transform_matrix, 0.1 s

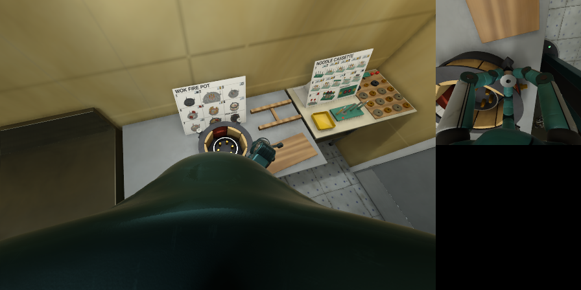R 364 -207 135, 0 0 -100, -93 36 0, 22, tips 0 -18 151, 16 9 152, -19 11 151. Base. Camera 90 -3 911, 41 -1 -91, -2 -100 0
matrix: -0.359 -0.933 -0.003 0.364 -0.933 0.359 -0.004 -0.207 0.005 0.002 -1.000 0.135; gripper: 0.022; thumb: 0.000 -0.018 0.151; index: 0.016 0.009 0.152; middle: -0.019 0.011 0.151
base: 0.000 0.000 0.000

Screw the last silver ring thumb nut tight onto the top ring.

matrix: 0.069 -0.998 -0.003 0.364 -0.998 -0.069 0.004 -0.205 -0.004 0.003 -1.000 0.137; gripper: 0.023; thumb: 0.000 -0.019 0.150; middle: -0.020 0.011 0.150
